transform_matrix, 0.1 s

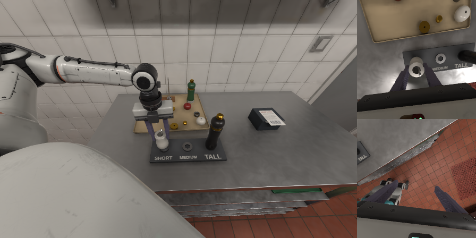R 396 -351 324, 0 0 -100, 0 -100 0, 128. L 354 298 103, 4 -5 -100, 63 -77 6, 48. Base. Head 36 43. Camera 137 49 504, 59 43 -68, 59 -81 0
right matrix: 1.000 0.000 0.000 0.396 0.000 -1.000 0.001 -0.351 0.000 -0.001 -1.000 0.324; gripper: 0.128
left matrix: 0.774 0.632 0.039 0.354 0.633 -0.773 -0.047 0.298 0.001 0.061 -0.998 0.103; gripper: 0.048
base: 0.000 0.000 0.000
head: 0.625 0.752

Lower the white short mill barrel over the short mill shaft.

left matrix: 0.774 0.631 0.044 0.354 0.633 -0.772 -0.054 0.297 0.000 0.070 -0.998 0.100; gripper: 0.038
